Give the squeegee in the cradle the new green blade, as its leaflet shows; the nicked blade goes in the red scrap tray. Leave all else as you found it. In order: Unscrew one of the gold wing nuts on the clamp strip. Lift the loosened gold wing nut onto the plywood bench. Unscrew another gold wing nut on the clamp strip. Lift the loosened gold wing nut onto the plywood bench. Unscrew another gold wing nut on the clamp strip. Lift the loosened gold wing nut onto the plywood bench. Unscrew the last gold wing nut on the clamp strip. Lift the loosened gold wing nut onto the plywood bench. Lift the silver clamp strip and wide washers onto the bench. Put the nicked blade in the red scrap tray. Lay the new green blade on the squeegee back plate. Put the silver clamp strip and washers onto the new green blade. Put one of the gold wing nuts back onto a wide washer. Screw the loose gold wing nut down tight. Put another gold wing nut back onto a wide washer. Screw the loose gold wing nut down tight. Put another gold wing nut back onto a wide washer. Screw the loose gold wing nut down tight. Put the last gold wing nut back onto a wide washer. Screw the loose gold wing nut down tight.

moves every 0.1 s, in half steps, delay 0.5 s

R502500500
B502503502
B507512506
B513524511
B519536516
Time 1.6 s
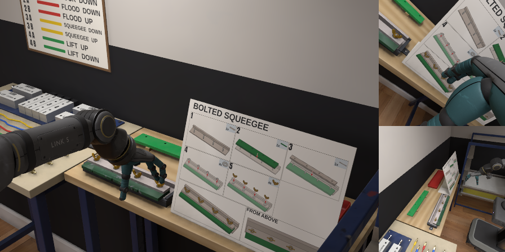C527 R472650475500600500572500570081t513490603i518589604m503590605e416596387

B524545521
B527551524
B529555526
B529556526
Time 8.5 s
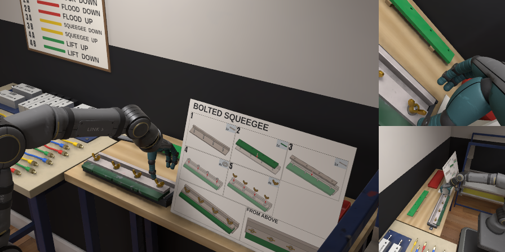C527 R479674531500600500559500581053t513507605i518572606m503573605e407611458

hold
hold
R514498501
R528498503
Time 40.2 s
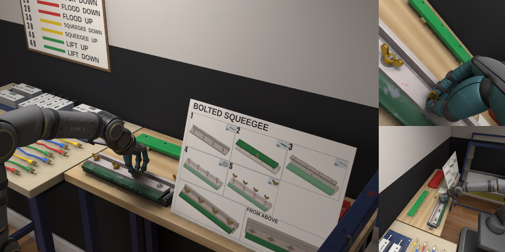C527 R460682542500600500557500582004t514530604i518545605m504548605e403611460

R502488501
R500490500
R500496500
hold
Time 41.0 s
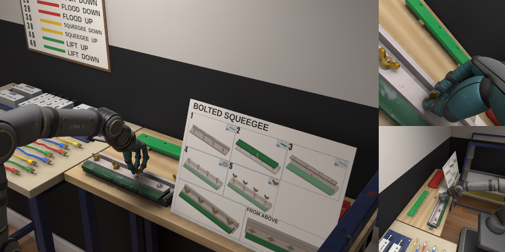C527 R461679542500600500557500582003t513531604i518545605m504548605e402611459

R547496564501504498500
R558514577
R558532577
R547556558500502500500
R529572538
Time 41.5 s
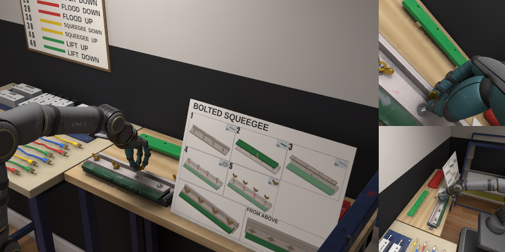C527 R463677545500600500558501582003t513531604i518545605m504548605e403612463

R514568518501502498500
R507550507t500509497i499494497m500495498
R503528502t500503499i500498499m500498499
Rt500499500i500501500m500501500
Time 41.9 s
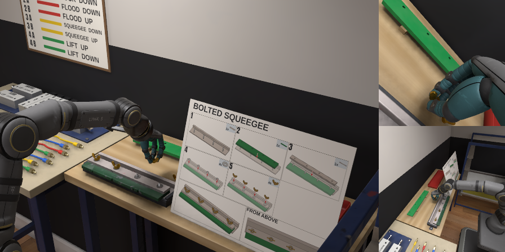C527 R472681557500600500559500581003t513531604i518545605m504548605e408617475

Rt500499500i500501500m500502500
Rt500499500i500502500m500502500
R501500498t500498500i500503500m500503500
Rt500494500i500508500m500505500
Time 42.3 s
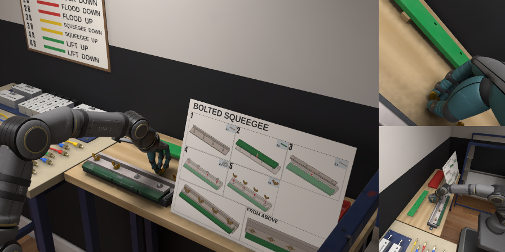C527 R475692561500600500560500580004t513530604i518545605m504548605e412622482

Rt500490500i500511500m500507500
Rt500490500i499511500
Rt500492500i499509500
Rt500498500
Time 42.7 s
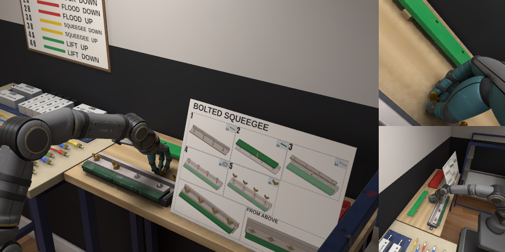C527 R475693561500600500560500580008t513528604i518547605m504551605e412623482

Rt500502500
Rt500504500
Ri499500500
Ri500497500
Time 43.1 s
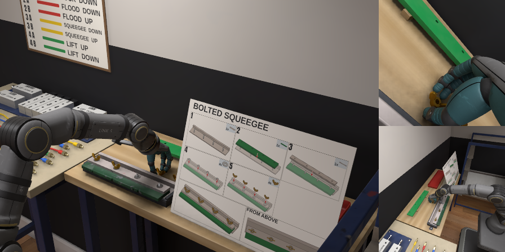C527 R475693561500600500560500580026t513519604i518558605m504557605e412623482

Rt500504499m500498499
R500496500t500506499i500496499
R500478500t500501500i500501500m500502500
R497452498t500490501i500509501m500510501
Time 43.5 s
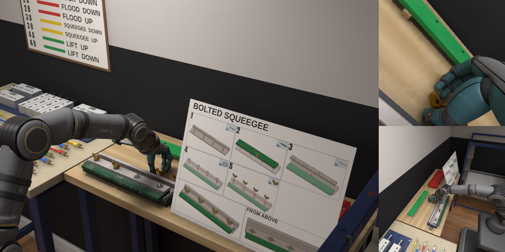C527 R475693561500600500560500580027t513520604i517561605m504558605e412623482

R485422497t500483501i501514501m500515501
R466406493t500484500m500513500
R431418489
R403448484
R390486482
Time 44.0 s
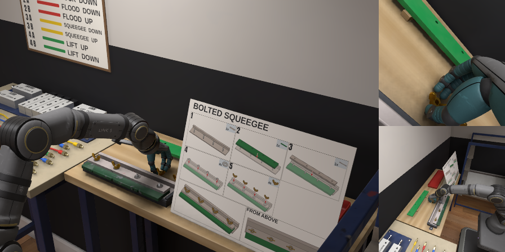C527 R475692561501600500560500580020t513524604i517558605m504557605e412622482

R396514484
R428536487
R463542493
R490532497
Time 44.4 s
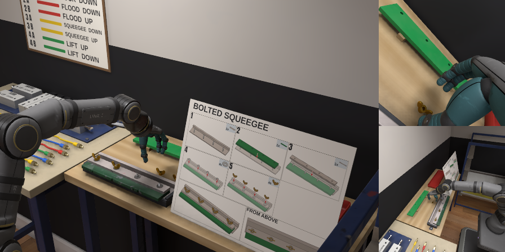C527 R469677560501600500560499580051t513508604i518571606m504572605e407618476

hold
hold
hold
hold
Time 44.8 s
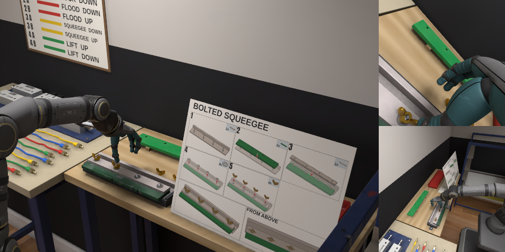C527 R450678557501600500560499580053t513506604i518572606m504573605e400613467

hold
hold
hold
hold
R517498500
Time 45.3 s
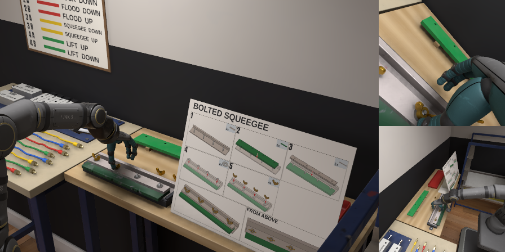C527 R449682557501600500560500580053t513506604i518572606m504573605e399613468

R528498503
R533498512
R529500521
R519500531t498503501e501516536
R507500535502500501500t498505501
R489498532t499506501
R480498525t501507500
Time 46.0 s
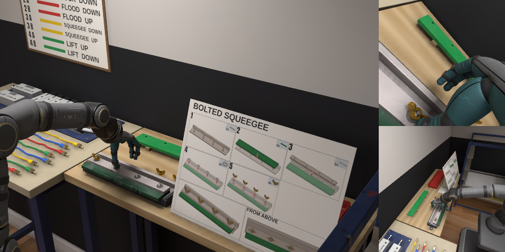C527 R452681557500600500560500580056t514503604i518572606m504573605e400614470

R471500513t503506500
R466500503
R468500489t504502500
R474500478t504499500
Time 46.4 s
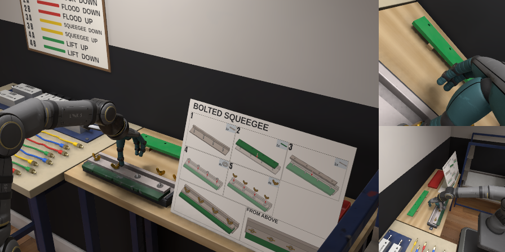C527 R454681562500600500560500580057t510503604i518572606m504573605e401616474

R482500470t504497500
R492500467t504495500
R503500465t503493500
R518500469t501492500
